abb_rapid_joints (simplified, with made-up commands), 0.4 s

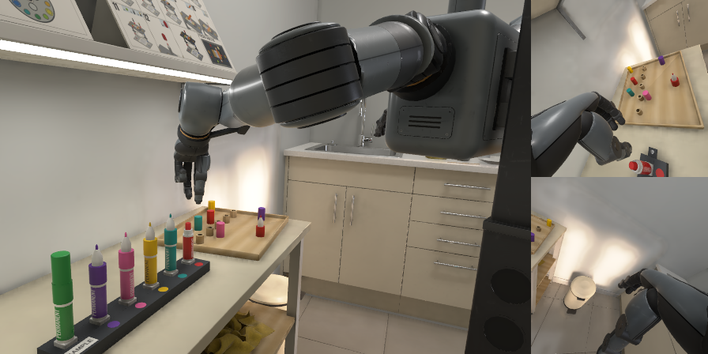R joints 48 147 -79 130 -48 22 159, 380 -424 282, 0 -1 -100, 100 -1 0, 96, tips 17 -13 122, 29 106 123, 6 107 125, -18 107 121. L joints -28 76 10 133 64 -50 12, 442 347 163, -1 1 -100, -92 39 2, 32, tips 17 -22 124, 26 -71 125, 6 -71 125, -13 -40 66. Torso joints 685. Base. Camera -230 814 358, 69 -70 -18, -71 -71 4
T_ROB_R: MoveAbsJ [47.6,146.5,-78.5,130.0,-48.5,21.6,158.7], v10, fine, tool0;
T_ROB_R: g_MoveTo 96.0;
T_ROB_R: Set_thumb [16.8,-12.7,121.9];
T_ROB_R: Set_index [29.1,106.0,123.5];
T_ROB_R: Set_middle [5.6,107.0,124.6];
T_ROB_R: Set_ring [-18.0,106.8,121.1];
T_ROB_L: MoveAbsJ [-27.7,76.3,10.0,133.3,63.9,-49.6,11.6], v10, fine, tool0;
T_ROB_L: g_MoveTo 31.9;
T_ROB_L: Set_thumb [16.7,-22.4,123.5];
T_ROB_L: Set_index [25.7,-70.6,124.8];
T_ROB_L: Set_middle [5.6,-71.0,125.0];
T_ROB_L: Set_ring [-13.1,-40.2,66.3];
Set_torso [685.3];
Set_base [0.0,0.0,0.0];

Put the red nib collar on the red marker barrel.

T_ROB_R: MoveAbsJ [47.7,146.5,-78.6,129.9,-48.5,21.6,158.6], v10, fine, tool0;
T_ROB_L: MoveAbsJ [-5.0,68.2,-19.8,135.0,35.8,-58.4,37.8], v300, fine, tool0;
T_ROB_L: g_MoveTo 32.1;
T_ROB_L: Set_thumb [16.6,-21.9,123.5];
T_ROB_L: Set_index [25.8,-70.8,124.8];
T_ROB_L: Set_middle [5.6,-71.0,125.1];
T_ROB_L: Set_ring [-13.4,-40.8,65.6];
Set_base [-0.1,0.1,0.0];
